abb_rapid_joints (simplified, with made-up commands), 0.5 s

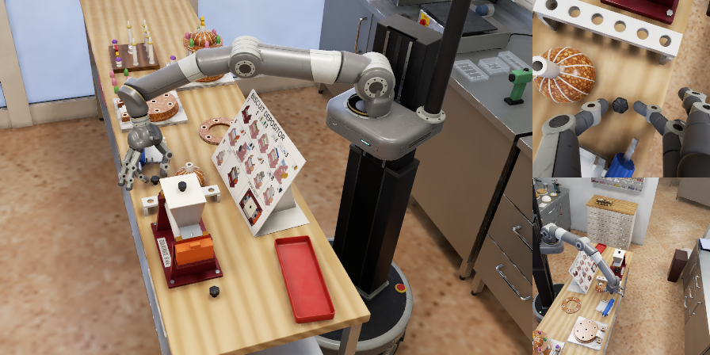R joints 41 78 -12 45 4 89 -75, 591 -430 42, 6 37 -93, 99 -15 0, 42, tips 0 -34 176, 30 101 173, 0 31 178, -30 105 172. Torso joints 899. Base. Camera 1413 928 1333, -54 -55 -64, -74 67 5
MoveAbsJ [41.5,77.6,-11.6,44.7,3.9,88.7,-75.3], v10, fine, tool0;
g_MoveTo 41.5;
Set_thumb [0.0,-33.9,175.6];
Set_index [30.3,100.9,172.9];
Set_middle [0.0,30.9,177.9];
Set_ring [-30.3,104.9,171.5];
Set_torso [898.7];
Set_base [0.0,0.0,0.0];

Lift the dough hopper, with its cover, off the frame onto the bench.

MoveAbsJ [36.2,65.0,-14.8,57.3,5.4,87.0,-72.4], v200, fine, tool0;
g_MoveTo 124.5;
Set_thumb [0.0,-74.4,176.2];
Set_index [30.3,124.5,157.3];
Set_middle [0.0,73.3,178.5];
Set_ring [-30.3,124.4,157.6];
